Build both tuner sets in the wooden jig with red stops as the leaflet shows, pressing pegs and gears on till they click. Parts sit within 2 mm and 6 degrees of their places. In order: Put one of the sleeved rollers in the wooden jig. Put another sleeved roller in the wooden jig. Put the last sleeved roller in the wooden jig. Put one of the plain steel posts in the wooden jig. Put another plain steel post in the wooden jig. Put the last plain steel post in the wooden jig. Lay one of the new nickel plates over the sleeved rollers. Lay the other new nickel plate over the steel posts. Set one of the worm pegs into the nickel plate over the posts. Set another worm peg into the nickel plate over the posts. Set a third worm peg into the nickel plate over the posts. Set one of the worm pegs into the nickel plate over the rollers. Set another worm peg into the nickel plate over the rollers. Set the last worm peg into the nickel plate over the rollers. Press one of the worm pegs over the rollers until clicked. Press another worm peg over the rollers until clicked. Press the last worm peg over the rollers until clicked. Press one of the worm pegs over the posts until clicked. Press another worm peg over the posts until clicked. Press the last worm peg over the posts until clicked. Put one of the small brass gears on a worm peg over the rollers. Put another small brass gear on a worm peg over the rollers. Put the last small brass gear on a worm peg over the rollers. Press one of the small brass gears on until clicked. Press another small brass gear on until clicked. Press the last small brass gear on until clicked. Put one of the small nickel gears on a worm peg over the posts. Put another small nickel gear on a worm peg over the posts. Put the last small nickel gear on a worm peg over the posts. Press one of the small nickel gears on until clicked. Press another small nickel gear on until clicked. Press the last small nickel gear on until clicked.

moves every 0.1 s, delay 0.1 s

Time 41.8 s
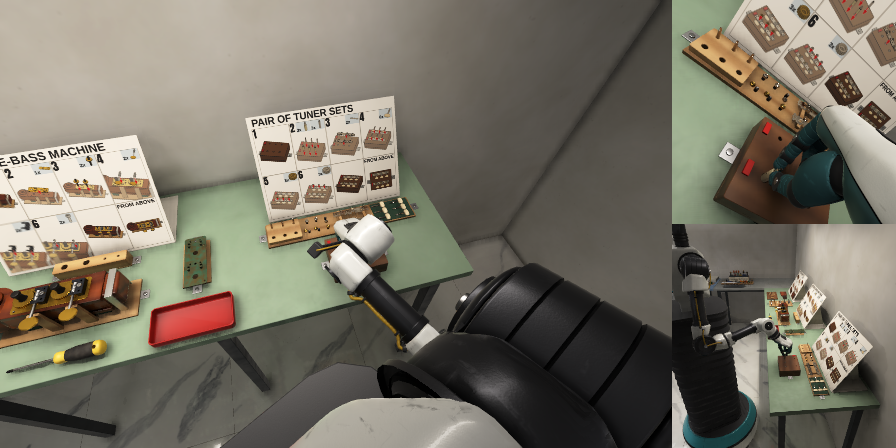C552 R505668360500600500475500597000t515539624i516555626m506544567r490541559l478540553e554630270 E462552

hold
hold
R499504500
R499509500
R499511499
R499509499
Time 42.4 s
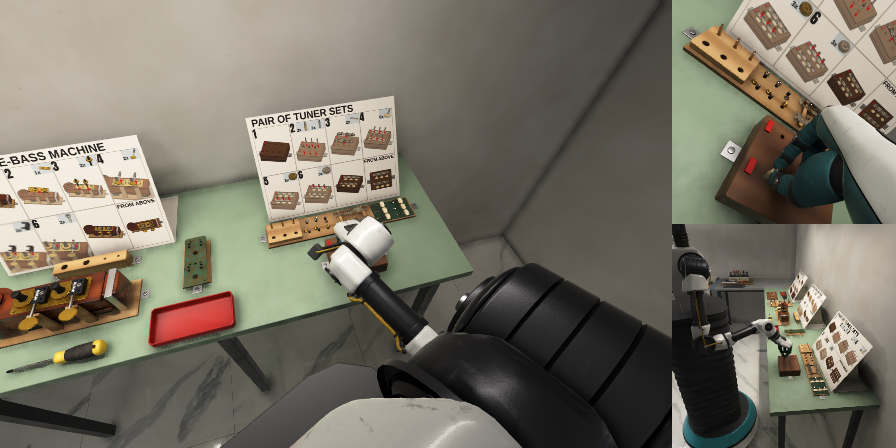C552 R505671360500600500475500597000t515538624i516555626m506544567r490541559l478540553e554630269 E462552

R499506500
hold
hold
hold
Rt500503499i500497499
Rt500501500i500501500
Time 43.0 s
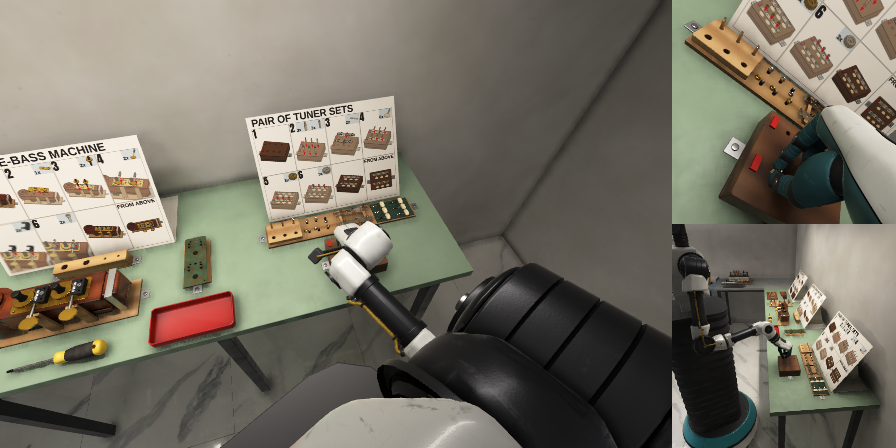C552 R505673360500600500475500597000t515537625i516554626m506544567r490541559l478540553e553631269 E462552

Rt500498500i500502500
Rt500496500i500504500
Rt500492500i499509500m500500502r500500502l500500502
Ri499507500r500498503l500499504
Rt500497500m500500502r500498503
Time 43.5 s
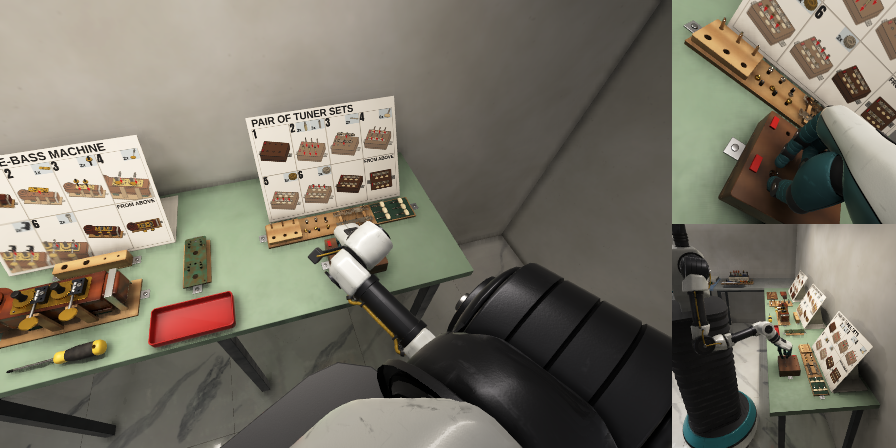C552 R505673360500600500475500597008t515530625i516562626m507544568r490541561l478540555e553631269 E462552

Rm500500502r500499503l501499503
Rm500500502
Rm500500502r500500502l500500502
R498495500m500500502r500500502
R497486502m500500502l500500501
R491482507500500499500m500500502
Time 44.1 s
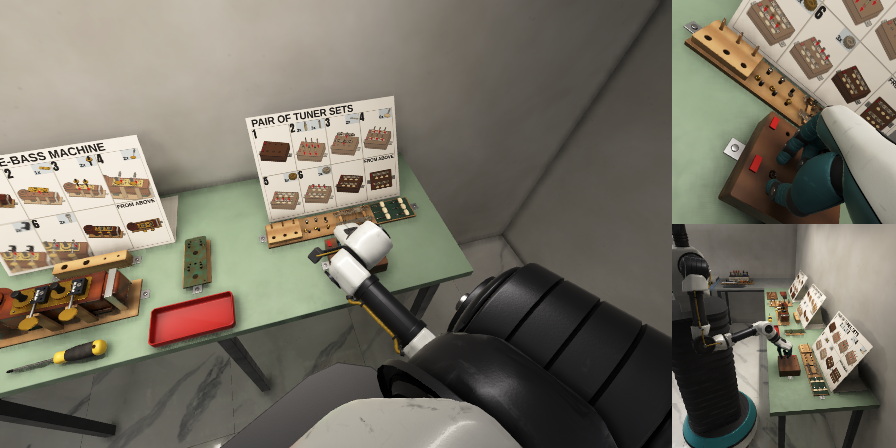C552 R505672361500600500475500597009t515530625i515563626m507544572r490540565l478539559e553631269 E462552

R482486516501500497500m500500502r500501501
R471493524501500496500
R463497532501500494500
R459498536502500493500
R457499537502500492500
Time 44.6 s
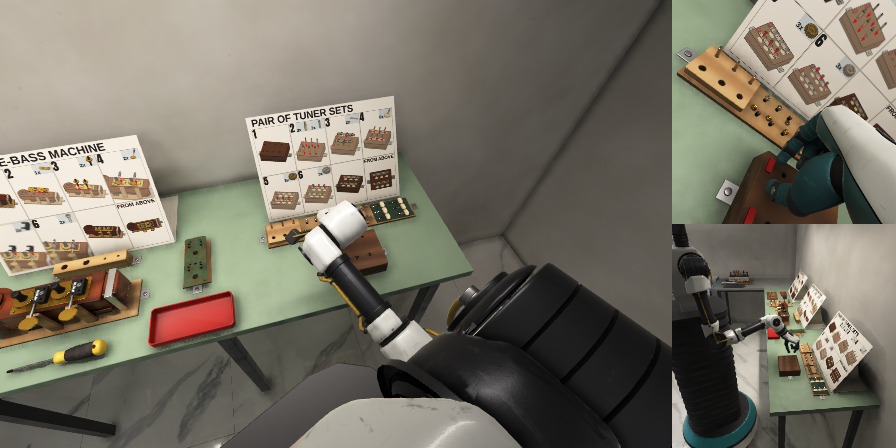C552 R490668375509600502475500597009t515530625i515563626m507543574r490540566l479539560e533632280 E462552

R458499537503500492500
R458498536503500492500
R461499534503500493500
R465501530502500495500
R474508523
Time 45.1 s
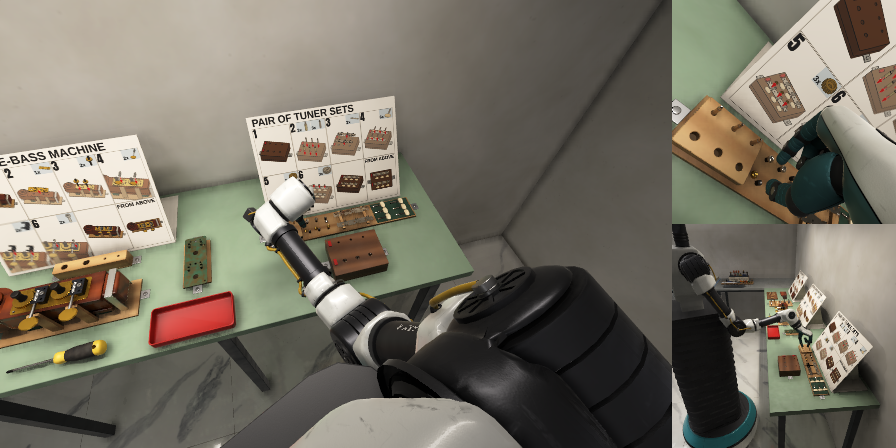C552 R474669391520598504475501597009t515530625i515563626m507543574r490540566l479539560e508624295 E462552

R484515514
R493520507501500500500
R498518502
R500512499
R500505498
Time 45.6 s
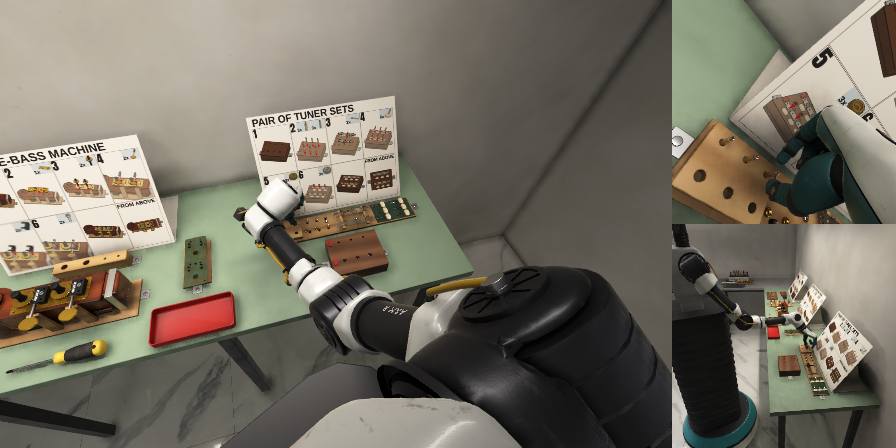C552 R469677395520598505475500597009t515530625i515563626m507543574r490540566l479539560e504620299 E462552

hold
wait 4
R501498498
hold
hold
hold
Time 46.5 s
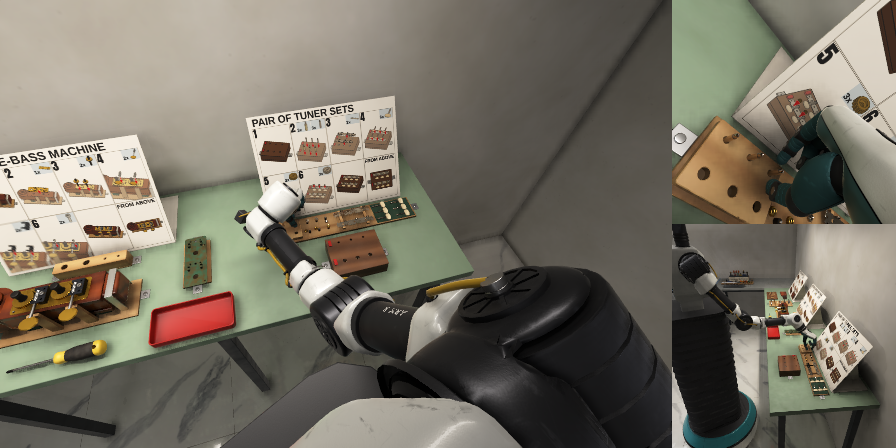C552 R470677395520598505475500597009t515530625i515563626m507543574r490540566l479539560e504620299 E462552

R500498499t500506500i500494500
hold
Rt500506500i501494500
Rt500506500i501493500
Rt500505500i501494500
Rt500506500i501494499
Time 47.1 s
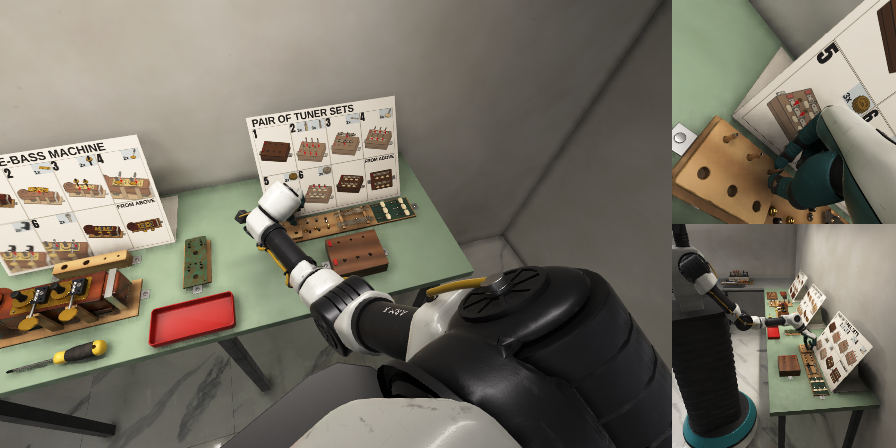C552 R470677395520598505475500597000t515537625i516556627m507544574r490540566l479539560e504620299 E462552

Rt501505498i501494498r500500499
Rt501507497i501492497m500500497r500500497l501500498
R500497499
R500488499m500500497r500500497l501500497
R501478498i501494498m500500497r500500497
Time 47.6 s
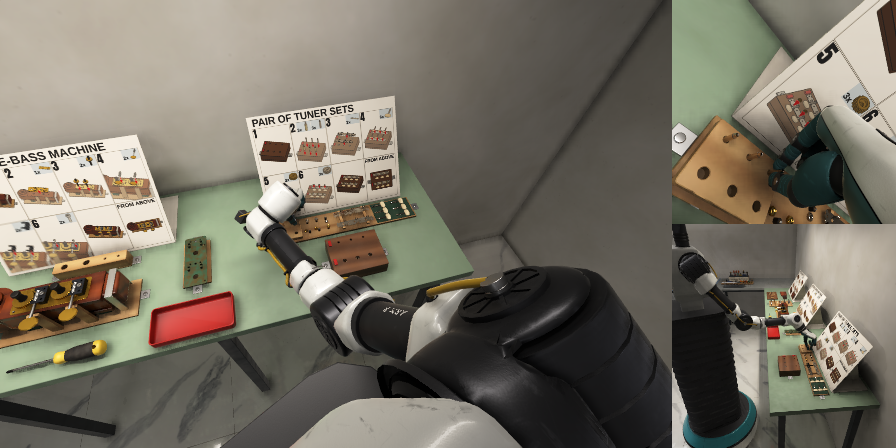C552 R470677395520598505475500597000t515538625i516554626m507544571r490540563l479539558e504620299 E462552

R506471496m500500497l500500498
R515471494
R529478490i501493498m500500497r499501498l500501498
R541488486
R550496483
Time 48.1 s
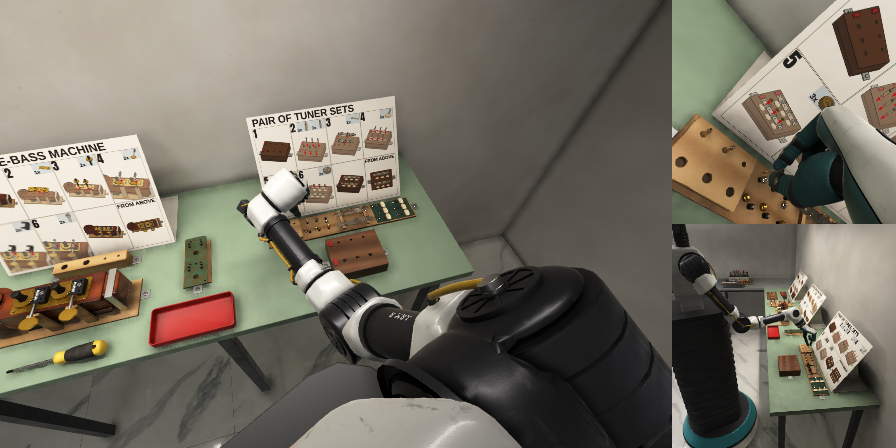C552 R477666392520598505475500597000t515538625i516554626m507544567r490541560l479540555e513625295 E462552

R552498482
R553498482
R552498482
R552498482
R549499483
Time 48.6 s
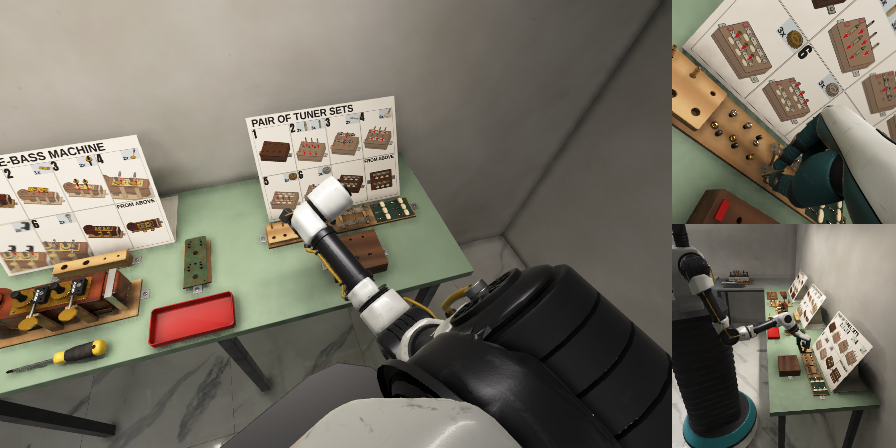C552 R503665384520598505475500597000t515538625i516554626m507544566r490541560l479540554e539630287 E462552

R540499486
R530501489
R517505494
R508509497
R502508499
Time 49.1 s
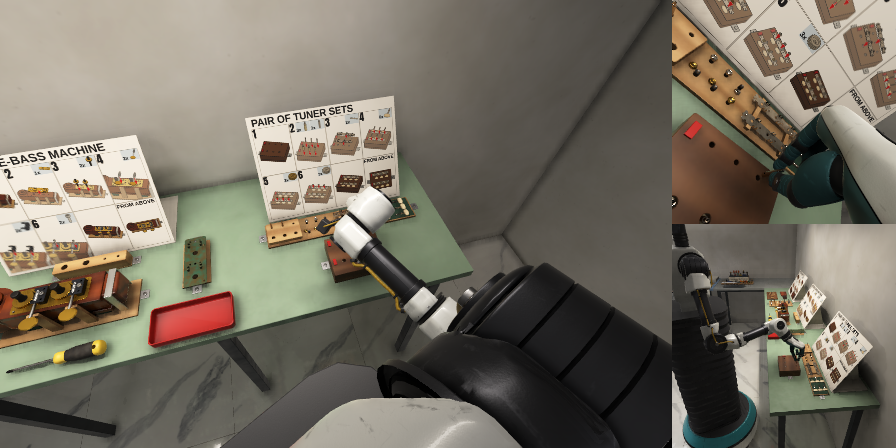C552 R518667379520598505475500597000t515538625i516554626m507544566r490541560l479540554e555627284 E462552

hold
hold
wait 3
R498498500
hold
R498499500
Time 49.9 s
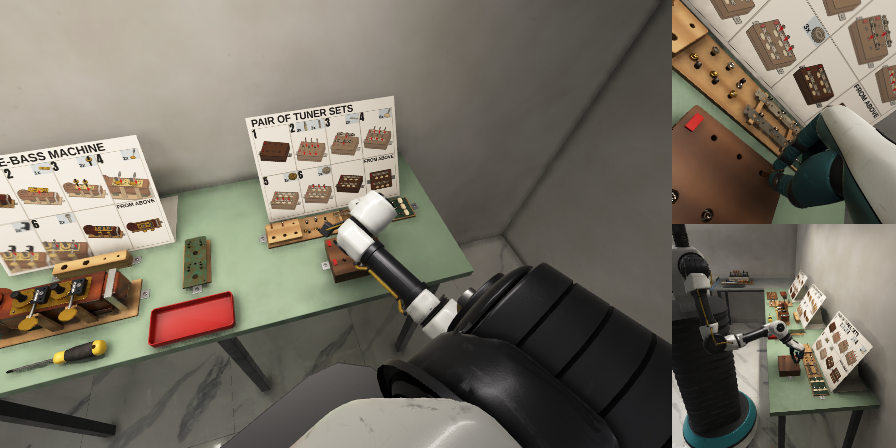C552 R518668379520598505475500597000t515538625i516554626m507544566r490541560l479540554e555627284 E462552

hold
hold
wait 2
R498499499
R499501500
R500502501
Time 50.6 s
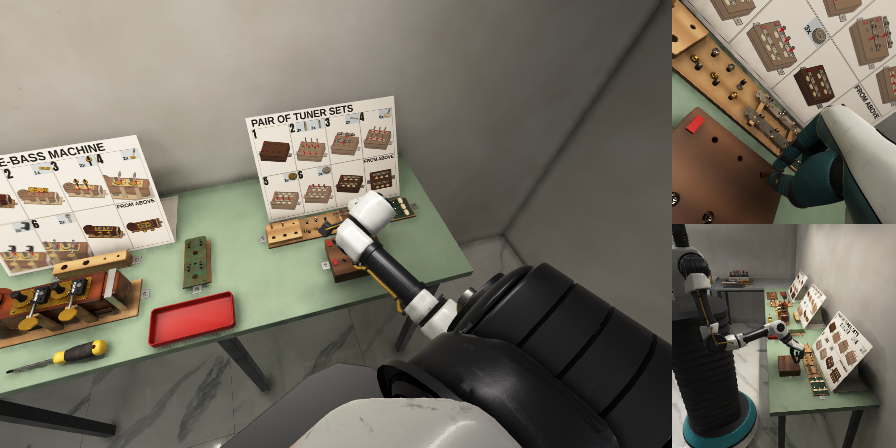C552 R518669379520598505475500597000t515538625i516554626m507544566r490541560l479540554e555627284 E462552

R500504501
R499503500
hold
hold
R499499499
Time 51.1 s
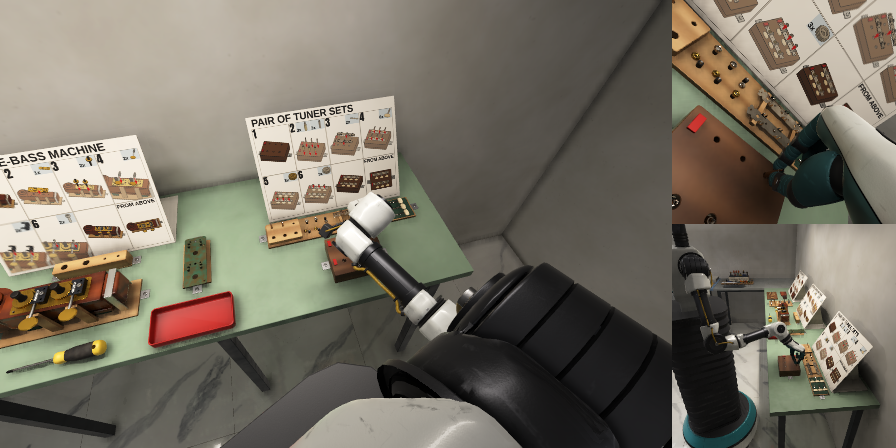C552 R518670379520598505475500597000t515538625i516554626m507544566r490541560l479540554e554628284 E462552

hold
hold
R500504499
R500508499
R500507499
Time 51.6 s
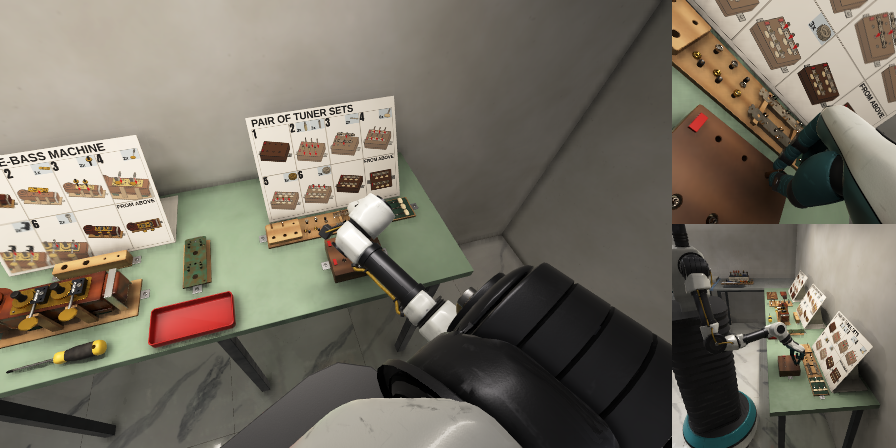C552 R518672379520598505475500597000t515538625i516554626m507544566r490541560l479540554e554628283 E462552

R499502500
hold
hold
Rt501503499i501497499
Rt500501500i500501500
Rt500498500i500502500
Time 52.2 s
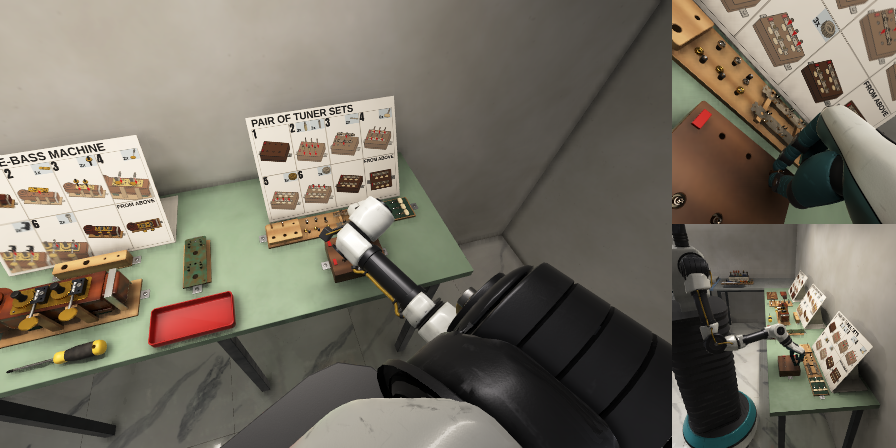C552 R518673379520598505475500597000t515537625i516554626m507544566r490541560l479540554e554628283 E462552

Rt500496500i499505500
Rt500491499i498511499m500500502r500500502l500500501
Ri498512499m500500505r500499503l500499502
R499499499t500496500i499510500r500498503l501498503
Ri499502500m499500505r500499503l501499503
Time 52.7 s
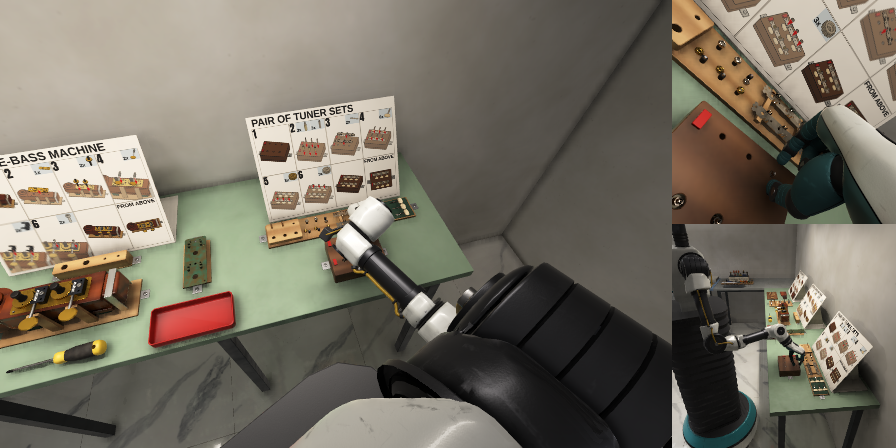C552 R518673379520598505475500597011t515528624i515566625m507544570r490540562l479539556e554628283 E462552

R498494499i500498500m499500502
R495485500m500500502r500500502
R485481503t500502500m500500502r500500502l500500501
R471486507l500500501
R457493510r500501501
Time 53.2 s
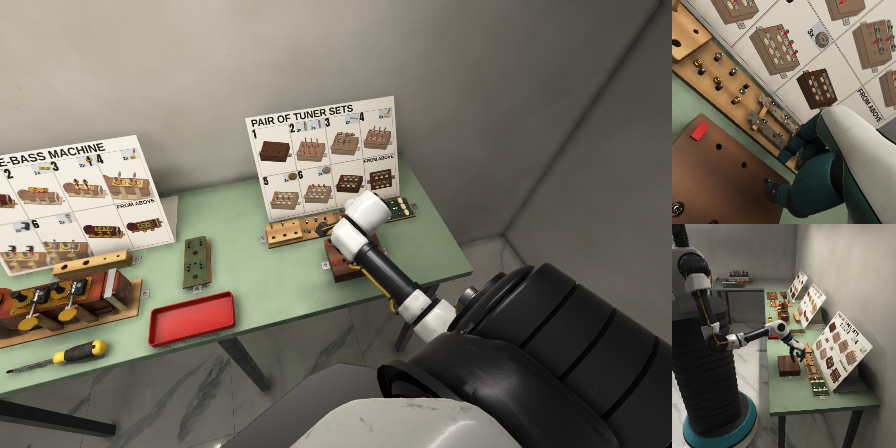C552 R513668380520598505475500597009t515530625i515564625m506543574r490539565l479539559e548629285 E462552

R447497512
R441498513
R439499513
R440498513
R441498513
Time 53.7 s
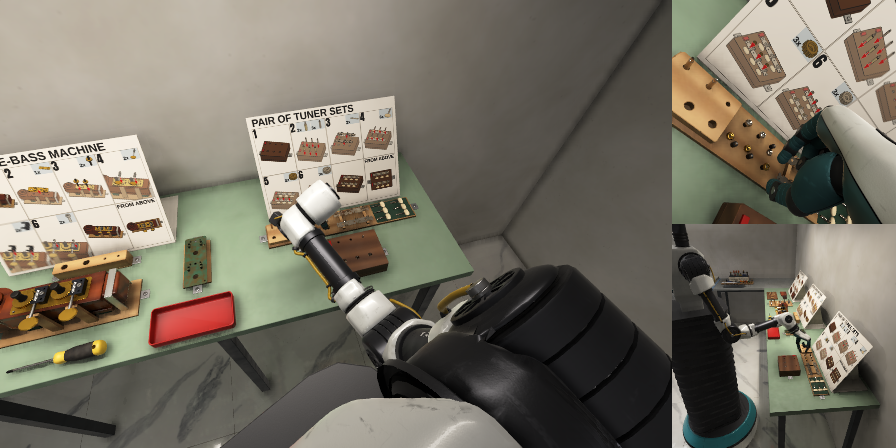C552 R483668388521598505475501597008t515530625i515564625m506543574r490540566l479539559e519628291 E462552

R444499512
R447500511
R457505508
R470514505
R485520502
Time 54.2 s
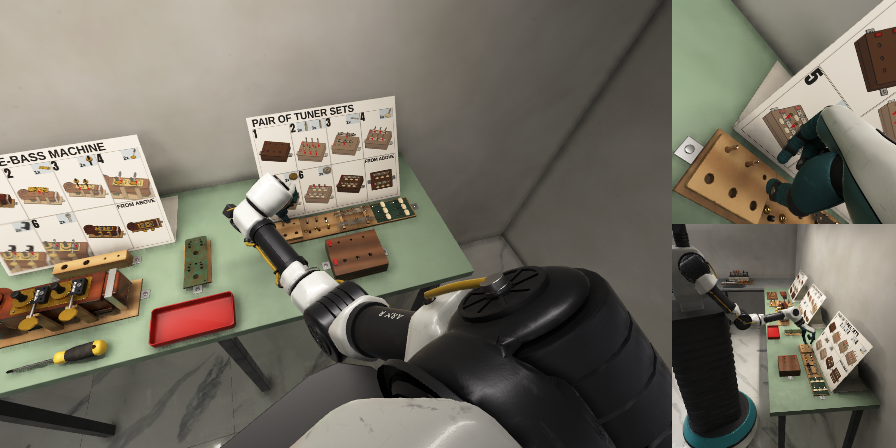C552 R463672393521598505475501597008t515530625i515564625m506543574r490540566l479539559e500619298 E462552

R494520500
R499513499
hold
hold
R500498499
